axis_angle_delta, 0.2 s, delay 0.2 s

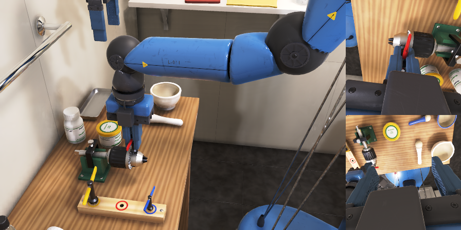R 635 -53 323, 0 0 -100, 0 -100 0, 94. L 543 111 111, 0 0 -100, 100 -3 0, 9. Camera 355 705 627, 13 -80 -58, -99 -15 0

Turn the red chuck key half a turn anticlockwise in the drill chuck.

right position: 0.1 0.0 0.0
left position: 0.0 0.1 -0.4; rotation: 0.00 0.00 1.00 5.5; gripper: 0.0
